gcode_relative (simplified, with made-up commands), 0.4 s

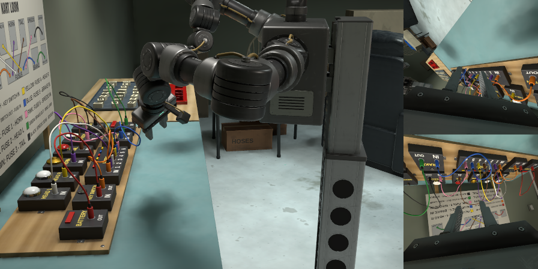R 491 45 255, 64 55 -53, -65 76 0, 40. L 389 325 181, 20 -66 -72, 55 68 -48, 40. Base. Camera 10 1455 536, 21 -93 -30, -98 -22 -1

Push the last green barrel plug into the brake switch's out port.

T2 G91 G1 X-1.4 Y30.1 Z-0.1 A7.9 B-16.9 C-18.1 S40.1
